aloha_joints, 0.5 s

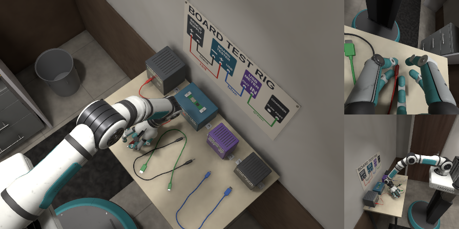R joints -16 78 69 -161 -71 124, 478 203 34, -64 14 -75, 43 88 -21, 39, tips 0 -28 147, 26 -8 147, 16 22 147, -16 22 147, -26 -8 147. Torso joints 842. Base. Camera 385 -274 1369, 20 33 -92, 85 -53 -1
[-0.287, 1.369, 1.203, -2.803, -1.241, 2.171, 0.24, 0.000, -0.028, 0.147, 0.026, -0.008, 0.147, 0.016, 0.022, 0.147, -0.016, 0.022, 0.147, -0.026, -0.008, 0.147, 0.842, 0.000, 0.000, 0.000]

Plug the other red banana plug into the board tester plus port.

[-0.290, 1.391, 1.194, -2.799, -1.230, 2.168, 0.13, 0.000, -0.017, 0.147, 0.016, -0.006, 0.147, 0.010, 0.013, 0.147, -0.010, 0.014, 0.147, -0.015, -0.005, 0.147, 0.842, 0.000, 0.000, 0.000]
